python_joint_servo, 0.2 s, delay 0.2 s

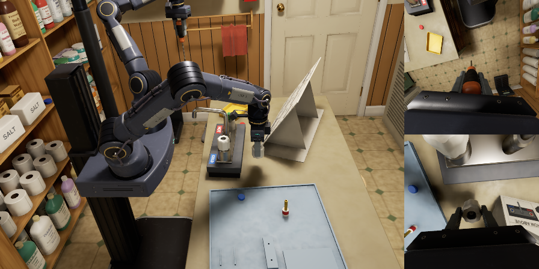R joints -8 52 17 82 -37 60 46, 525 -50 95, 0 0 -100, 6 100 0, 45. L joints -23 -28 -38 89 -37 105 45, 189 490 381, 0 -1 -100, -94 34 -1, 29. Torso joints 574. Base. Camera 488 -1055 867, -13 81 -57, 99 10 -10
right.servo_j([-0.145, 0.915, 0.294, 1.431, -0.653, 1.053, 0.803])
right.gripper.move(0.045)
left.servo_j([-0.396, -0.487, -0.663, 1.555, -0.650, 1.828, 0.785])
left.gripper.move(0.029)
torso.move(0.574)
base.move(0.000, 0.000, 0.000)

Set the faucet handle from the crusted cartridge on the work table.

right.servo_j([-0.080, 1.015, 0.241, 1.410, -0.695, 0.940, 0.759])
right.gripper.move(0.036)
left.servo_j([-0.395, -0.488, -0.663, 1.555, -0.651, 1.828, 0.785])
left.gripper.move(0.000)
